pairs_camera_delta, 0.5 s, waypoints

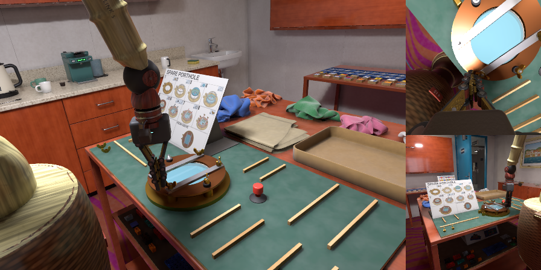R -113 121 732, 9 92 39, 99 -11 4, 0. Base. Camera 487, -8 -91 -40

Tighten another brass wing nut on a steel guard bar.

position x=+9 y=-16 z=+36 rotation rx=-1.3 ry=-19.3 rz=-8.2 grip=+36 | base forward=+1 left=+0 turn_left=+0.0
